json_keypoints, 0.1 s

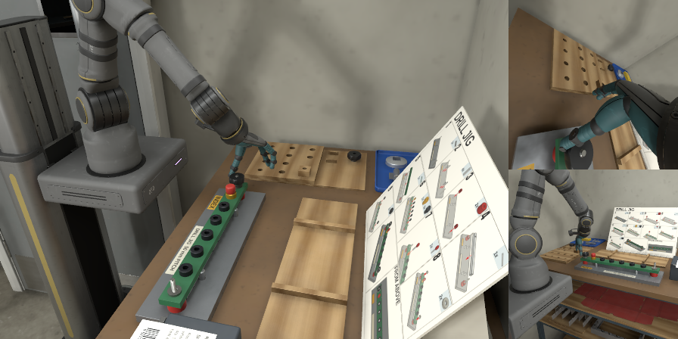R 422 24 71, 0 -1 -100, 67 75 -1, 81, tips 23 -16 101, 20 89 104, 6 89 105. Base. Camera 666 -793 534, -25 84 -48, 96 26 -4
{"arm": {"points": [422.4, 25.1, 191.2, 388.5, -13.1, 71.5, 455.6, 61.9, 70.8], "thumb": [23.1, -15.9, 101.0], "index": [20.4, 89.3, 104.3], "middle": [5.7, 89.3, 105.1]}, "base": [0.0, 0.0, 0.000]}

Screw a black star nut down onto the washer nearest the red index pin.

{"arm": {"points": [444.6, 23.4, 191.2, 411.1, -14.7, 71.4, 478.2, 60.3, 71.1], "thumb": [18.4, -6.4, 104.4], "index": [20.4, 89.4, 104.3], "middle": [5.7, 89.5, 105.0]}, "base": [0.3, -0.1, 0.000]}
